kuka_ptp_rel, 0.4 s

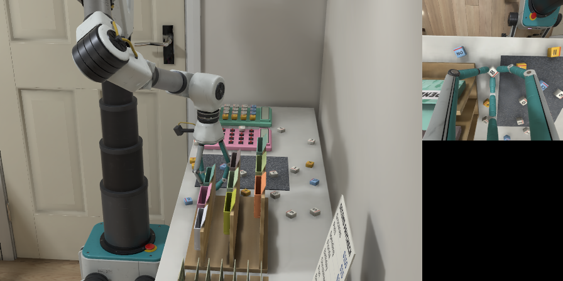R joints 34 72 -84 128 44 -66 5, 320 -309 15, 0 0 -100, 48 88 0, 22, tips 0 -16 200, 15 9 200, -16 9 200. Torso joints 487. Base. Camera 465 -1842 853, -8 91 -41, 100 9 0

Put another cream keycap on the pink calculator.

PTP_REL {A1 3.90, A2 -1.70, A3 -1.57, A4 3.35, A5 0.89, A6 -4.71, A7 -3.90}
GRIP(7.6)
SET_torso({t1 1.2})
